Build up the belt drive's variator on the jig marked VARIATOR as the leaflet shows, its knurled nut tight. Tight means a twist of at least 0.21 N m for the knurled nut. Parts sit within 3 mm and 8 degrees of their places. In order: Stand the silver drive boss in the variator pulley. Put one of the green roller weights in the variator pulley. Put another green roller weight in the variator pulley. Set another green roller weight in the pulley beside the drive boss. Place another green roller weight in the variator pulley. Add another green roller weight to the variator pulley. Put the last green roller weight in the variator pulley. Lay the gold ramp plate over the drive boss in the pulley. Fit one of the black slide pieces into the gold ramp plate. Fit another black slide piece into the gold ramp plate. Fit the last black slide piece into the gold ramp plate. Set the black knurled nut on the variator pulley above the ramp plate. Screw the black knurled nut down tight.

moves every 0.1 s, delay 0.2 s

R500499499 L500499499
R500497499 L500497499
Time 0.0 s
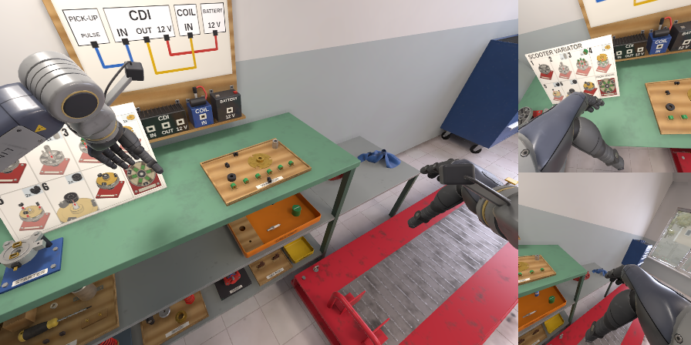C541 R576577326486588546550466580096t515488623i521606624m504606625r487607622l472604602e616599256 L435579353535592514577480439096t515512623i521394624m504394625r487393622l472396602e382552279 E504540

R500490499e500491500 L500490499e500491501
R500482499e499483499 L500482499e500482501
R500476498e500477501 L500476498e500477501
R500474498e501475503 L500475498e501477501
R500475499e501476503 L500475499e501477501
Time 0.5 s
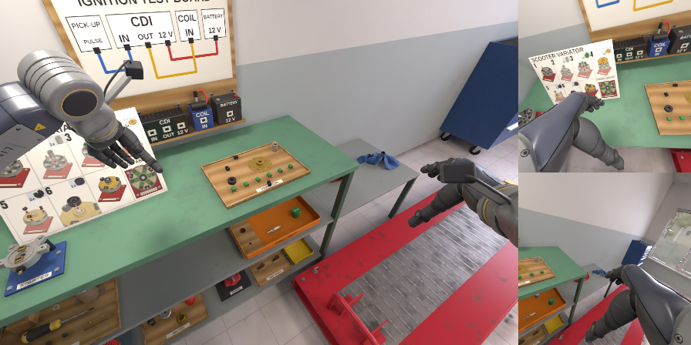C541 R576576326486588546550466580096t515488623i521606624m504606625r487607622l472604602e617600256 L435579353535593514577480439096t515512623i521394624m504394625r487393622l472396602e383553279 E504540

R500480499e500480500 L500479499e501479501
R500487499e498487496 L500486499e500484500
hold
hold
hold
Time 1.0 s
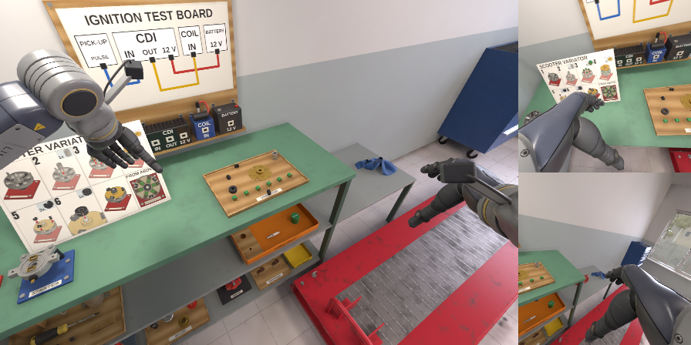C541 R576577326486588546550466580096t515488623i521606624m504606625r487607622l472604602e617599256 L435579353535593514577480439096t515512623i521394624m504394625r487393622l472396602e383552279 E504540

hold
hold
hold
Le502513507
R500499499 Le503520510
Le503519509
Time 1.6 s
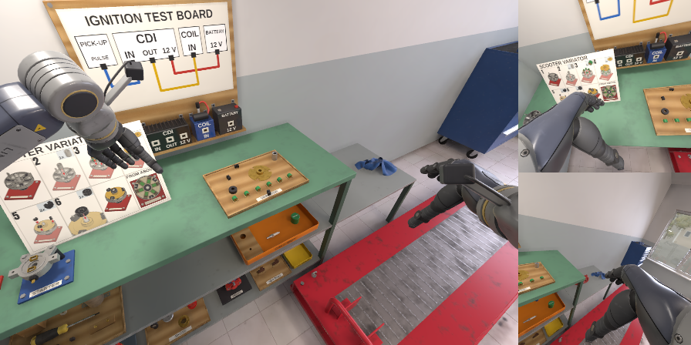C541 R576576326486588546550466580096t515488623i521606624m504606625r487607622l472604602e617599256 L435579352535593514577480439096t515512623i521394624m504394625r487393622l472396602e382552279 E504540

hold
hold
hold
hold
B505498506
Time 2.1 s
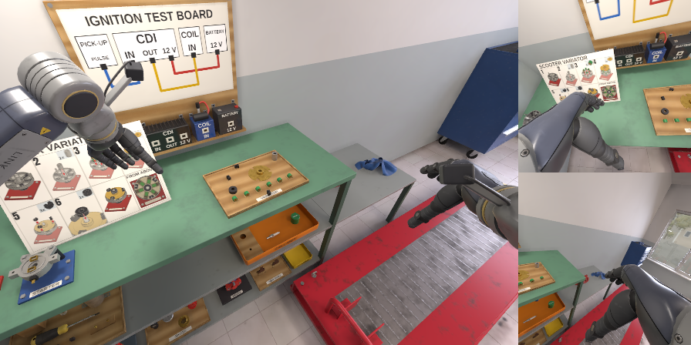C541 R576577326486588546550466580096t515488623i521606624m504606625r487607622l472604602e617599255 L435579352535592514577480439096t515512623i521394624m504394625r487393622l472396602e384559282 E504540

B514495515
B523491526
B532488535
B540485543
B546484550
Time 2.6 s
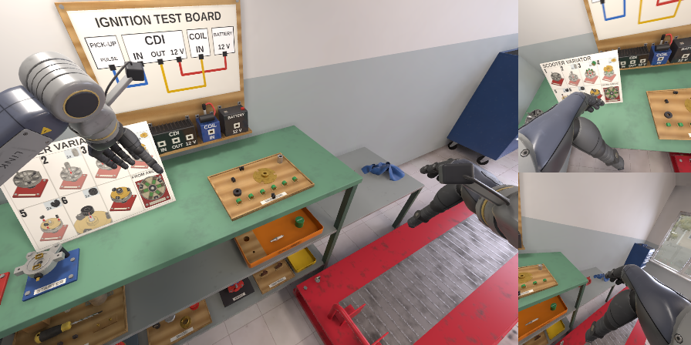C540 R576576327486588546550466579096t515488623i521606624m504606625r487607622l472604602e617599257 L436579353535592514577480439096t515512623i521394624m504394625r487393622l472396602e384559284 E504540

B551483556
B554482560
B556481562
B555481561
B553482558
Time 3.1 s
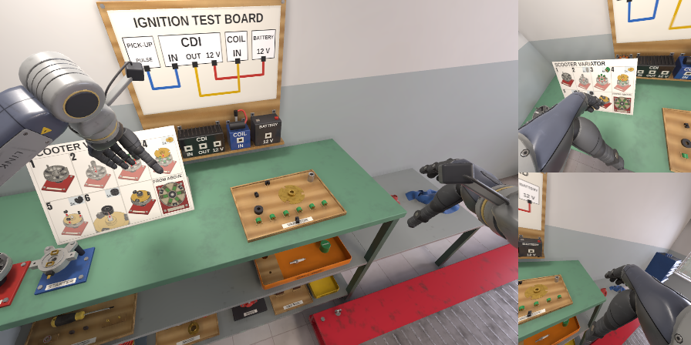C541 R576577326486588546550466580096t515488623i521606624m504606625r487607622l472604602e616599256 L435579353535593514577480439096t515512623i521394624m504394625r487393622l472396602e383559283 E504540

B549483554
B544485548
B537487541
B529489532
B519492522
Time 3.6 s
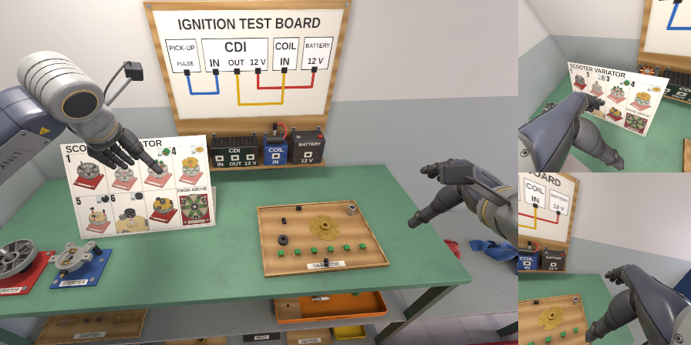C541 R576577326486588546550467580096t515488623i521606624m504606625r487607622l472604602e616599255 L435579352535593514577480439096t515512623i521394624m504394625r487393622l472396602e383559282 E504540

B510496512
hold
hold
hold
hold
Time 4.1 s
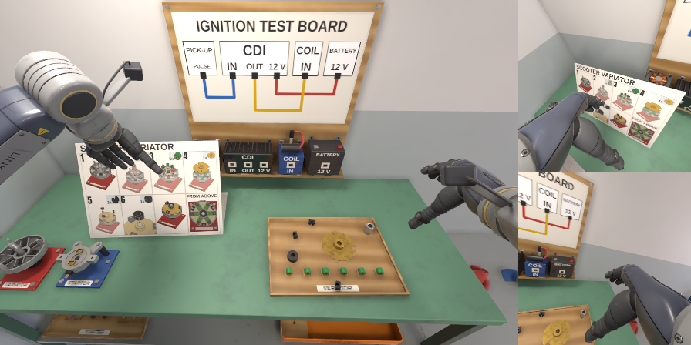C541 R576577325486588546550466580096t515488623i521606624m504606625r487607622l472604602e616599255 L435579352535592514577480439096t515512623i521394624m504394625r487393622l472396602e383559281 E504540

hold
hold
hold
hold
hold
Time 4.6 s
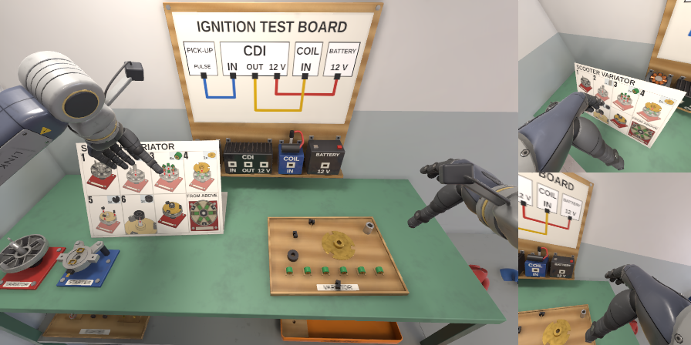C541 R576577326486588546550466580096t515488623i521606624m504606625r487607622l472604602e616599255 L435579352535593514577480439096t515512623i521394624m504394625r487393622l472396602e383559282 E504540

Li499500500m500507500r500502500
Li497500500m500533494r500520501l501508504
Li495500500m501555473r501552487l503537506
Li495500500m502550457r502562457l507561486
Lm502527461r502541447l506553460
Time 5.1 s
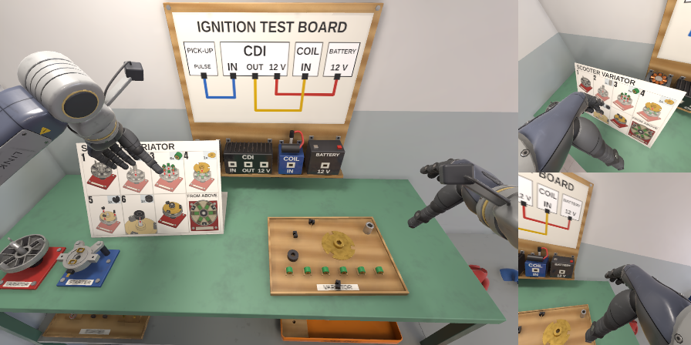C541 R576577326486588546550466580096t515488623i521606624m504606625r487607622l472604602e616599256 L435579352535592514577480439096t515512623i520394624m504406625r487399622l472397603e383559282 E504540

Ll505526456
Lm500502493r501501488l501503474
Lm500501495r500500498l500500492
Lr500500498l500500498
Lr500500498l500500498
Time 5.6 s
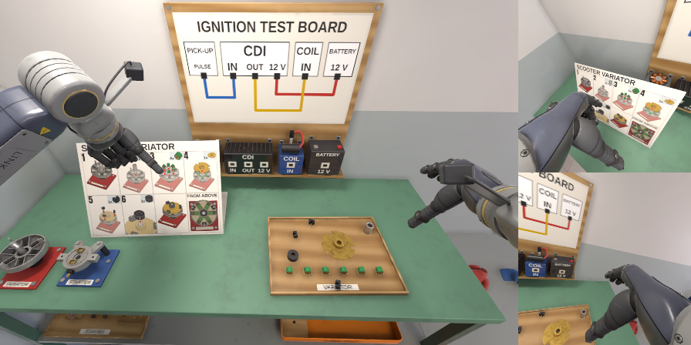C541 R576577326486588546550466580096t515488623i521606624m504606625r487607622l472604602e617599256 L435579352535592514577480439072t515512623i515395624m506456579r490460569l479461565e383559283 E504540

Lm500500499r500500498 E503502
Lr500500498l500500498 E518515
Ll500500498 E540533
E555545
E549540
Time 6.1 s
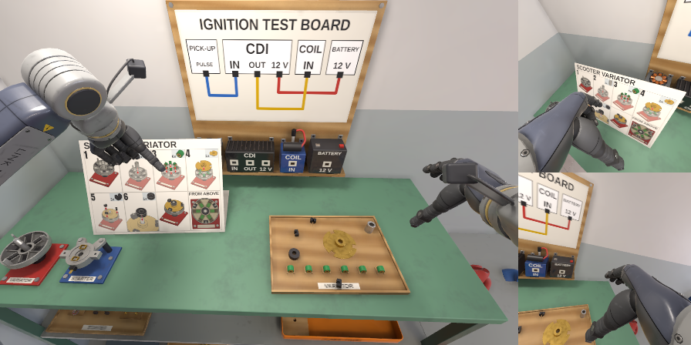C542 R578576324487588546552466578096t515488623i521606624m504606625r487607622l472604602e617598253 L438579354536592513575480437072t515512623i515395624m506457575r490460567l479461561e385558285 E506541

hold
hold
hold
hold
hold
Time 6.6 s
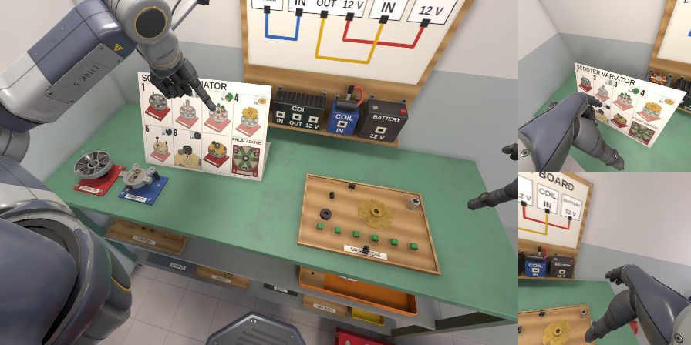C552 R596573308497588548567466566096t515488623i521606624m504606625r487607622l472604602e619595230 L466575367538592505560480423072t515512623i515395624m506457575r490460566l478461560e399555311 E518551

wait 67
R505499492 L508498498501501500500t500497501i500508502e501492501
R511499483 L518497496501503500500t500489502i500517502e505484504
R520499471 L531501493502506499500t500489501i500516501e512488510
R527499462500501499500 L543508491503507499500t500488500i500511500e518497517
R530500458 L547513490503508499500t500490500i500510500e524503521
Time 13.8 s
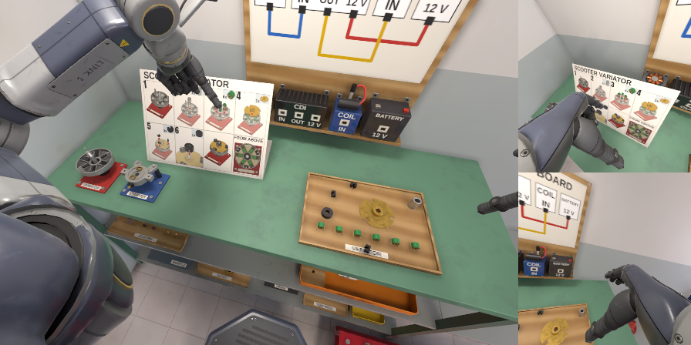C552 R599573304497588548568466565096t515488623i521606624m504606625r487607622l472604602e619597226 L470575366538592505558480421064t515508624i515403626m506457575r490460566l478461560e401551312 E518552

R530500458500501499500 L548515490503508499500t500489500i500512500e525505521
R529499459 L547516491503508498500t500488500i500511500e527507520
R526499462501501499500 L546517491503508498500t500490500
R519500471 L546518491503508498500t500490500i500505500
R512500482 L546518491503508498500t500491500i500504500
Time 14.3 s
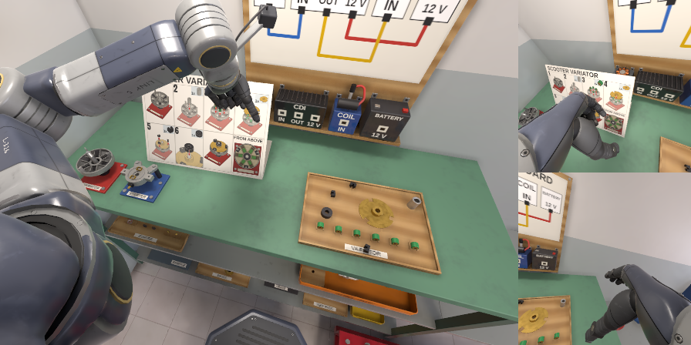C552 R615573283500588548568465564096t515488623i521606624m504606625r487607622l472604602e607607207 L496582362540591504545484412035t515490625i515423626m506457575r490460566l478461560e413552323 E518552

R505500491 L546518491503509498500t500494499i501510498m500500499r500500499l501500499
R501499497 L545519491503509498500t500499500i500502500m500499500r500499500
L545519491502508498500t500495499i500506499e534513512
L545519491502508497500t501483496i501515496m500500498r500500498l500500498
L545519491503508497500t500499500i500498500m500501500r500501500l500500501
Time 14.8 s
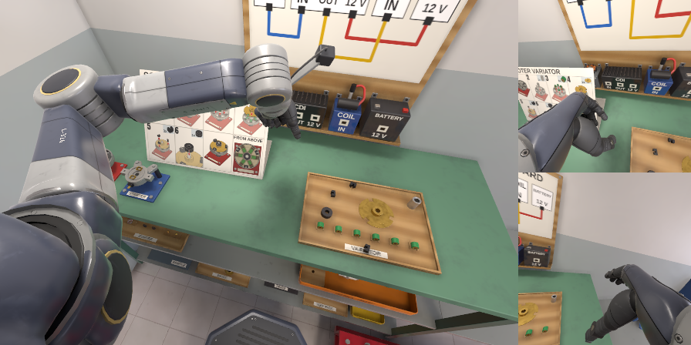C552 R621573274500587549568464563096t515488623i521606624m504606625r487607622l472604602e602610203 L522593357544590502530488405019t515478624i516432625m506457574r490460566l479461559e430555331 E518552

L545519491503508497500m500500501r500500501l500500501
L544519491503508497500i499489502
L544520492503508498500i499496501
L544520492502509497500
L544520492502509497500e532515497
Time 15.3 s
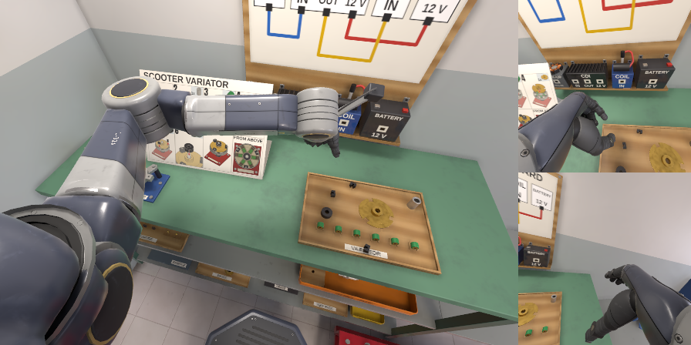C552 R621573274500587549569464563096t515488623i521606624m504606625r487607622l472604602e602610203 L548604352548588499514491401018t515476624i516430625m506456574r490460566l479461560e450562335 E518552

L544520492503508497500e532515495
L544520492502508497500e533513493
L543520492502508497500e532513491
L543521492502508496500
L543522492502508496500
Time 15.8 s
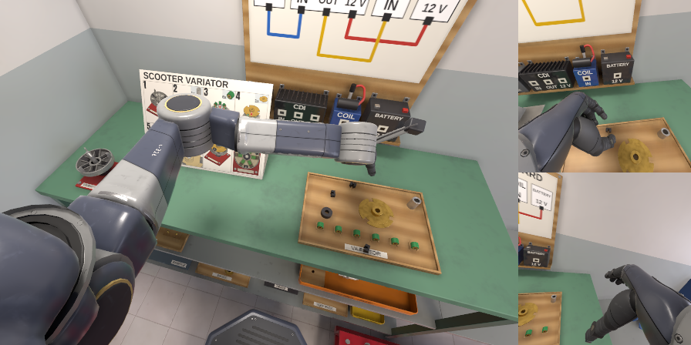C552 R621573274500587549569464563096t515488623i521606624m504606625r487607622l472604602e602609203 L574616348551586494497494400019t515477624i515429626m506456575r490460566l479461560e469569333 E518552

L543522493502508496500
L541522493502508496500
L537521494502507497500
L526516496501505498500
L515510497500503498500
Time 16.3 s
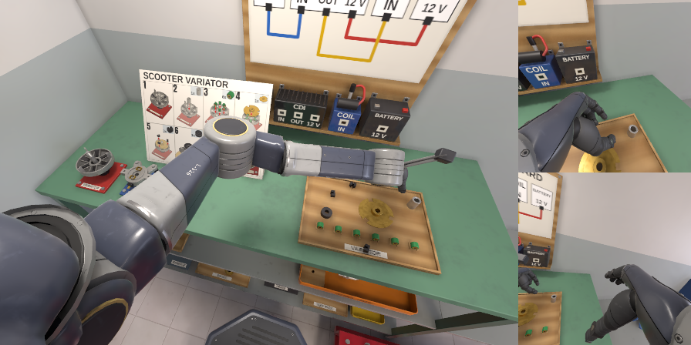C552 R621573274500587549569464563096t515488623i521606624m504606625r487607622l472604602e602609203 L599629343554583488480498402019t515477624i515429626m506456575r490460566l479461560e487576325 E518552

L506504500
hold
L498499500501500499500
hold
L499499500500500500500
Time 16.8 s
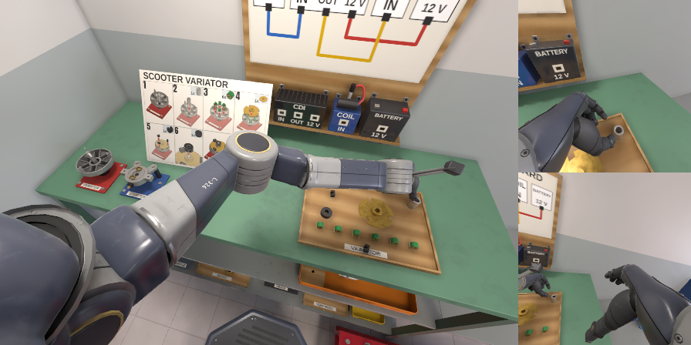C552 R621573274500587549569464563096t515488623i521606624m504606625r487607622l472604602e602609203 L607634342555582485475500403019t515477624i515429626m506456575r490460566l479461560e495578319 E518552

hold
hold
L498499499
hold
R498499499
R497499499
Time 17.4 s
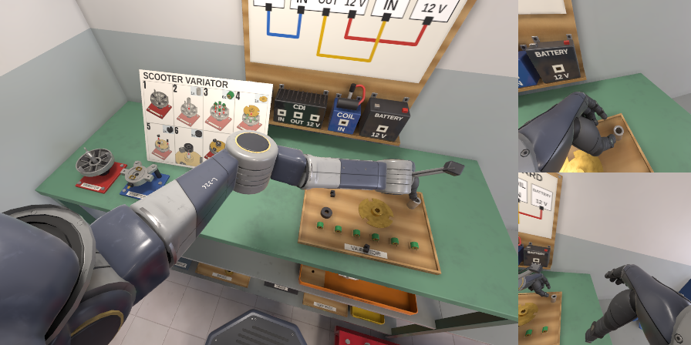C552 R621573274500587549569464563096t515488623i521606624m504606625r487607622l472604602e602609203 L607634342556582485475500403019t515477624i515429626m506456575r490460566l479461560e494578319 E518552

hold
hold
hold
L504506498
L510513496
